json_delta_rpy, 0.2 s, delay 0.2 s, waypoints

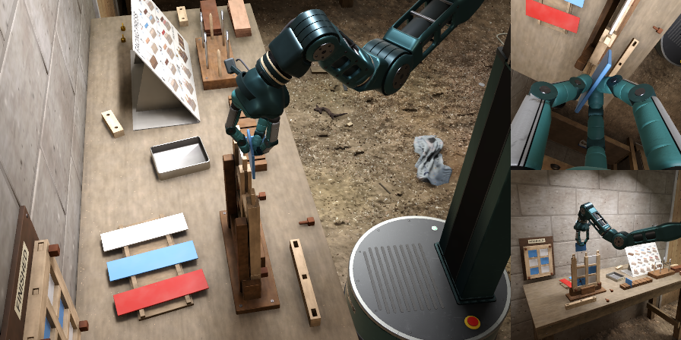R 599 337 1185, 13 0 -99, -99 -4 -13, 3, tips 0 -13 153, 7 4 152, -7 4 152. Base. Camera 662 1165 1926, -6 -72 -70, -100 9 -2

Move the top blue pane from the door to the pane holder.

{"arm": {"position": {"x": -29.3, "y": -57.2, "z": -18.1}, "rotation": {"roll": -0.9, "pitch": 2.0, "yaw": -18.3}, "grip": 0.00, "thumb": {"thumb_x": 0.0, "thumb_y": 8.0, "thumb_z": -3.1}, "index": {"index_x": -6.2, "index_y": -3.5, "index_z": -3.7}, "middle": {"middle_x": 6.0, "middle_y": -3.4, "middle_z": -3.7}}, "base": {"forward": -0.4, "left": 0.0, "turn_left": 0.0}}
